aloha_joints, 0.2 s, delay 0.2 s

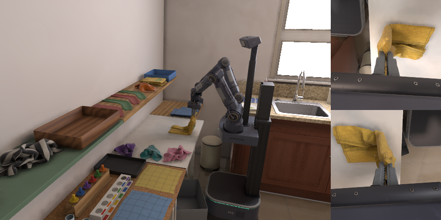R joints -16 26 6 114 -20 41 -56, 405 -67 941, 7 18 -98, -100 -2 -8, 4. L joints -9 29 19 113 -30 43 -42, 403 49 940, 8 -17 -98, 100 2 8, 4. Torso joints 506. Base. Camera 70 2009 1670, 27 -90 -33, -96 -29 1
[-0.155, 0.500, 0.325, 1.978, -0.525, 0.756, -0.734, 0.04, -0.275, 0.457, 0.106, 1.986, -0.352, 0.723, -0.971, 0.03, 0.506, 0.000, 0.000, 0.000]

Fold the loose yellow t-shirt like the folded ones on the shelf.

[-0.134, 0.600, 0.317, 1.905, -0.523, 0.770, -0.771, 0.06, -0.227, 0.541, 0.102, 1.929, -0.341, 0.727, -1.013, 0.03, 0.505, 0.000, 0.000, 0.000]
